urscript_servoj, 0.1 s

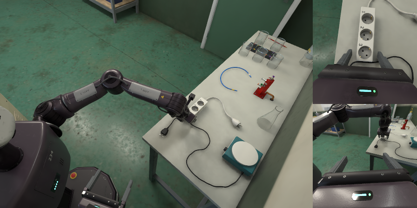R joints 35 39 8 144 -79 10 -86, 367 -45 188, 32 90 -29, 95 -32 2, 110. L joints 109 25 -112 57 -78 -12 -16, 711 315 37, 41 40 -82, 69 -72 0, 78. Torso joints 544. Camera 480 -210 838, 6 60 -80, 100 -4 4
servoj([0.6050, 0.6798, 0.1331, 2.5207, -1.3875, 0.1664, -1.5009]) # right
rq_move(0) # right
servoj([1.9100, 0.4351, -1.9597, 1.0030, -1.3671, -0.2055, -0.2734]) # left
rq_move(74) # left
set_torso([0.544])

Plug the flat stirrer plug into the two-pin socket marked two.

servoj([0.5990, 0.6789, 0.1349, 2.5223, -1.3868, 0.1651, -1.5046]) # right
servoj([2.0016, 0.4120, -2.0228, 1.0277, -1.3956, -0.1238, -0.2455]) # left
set_torso([0.545])
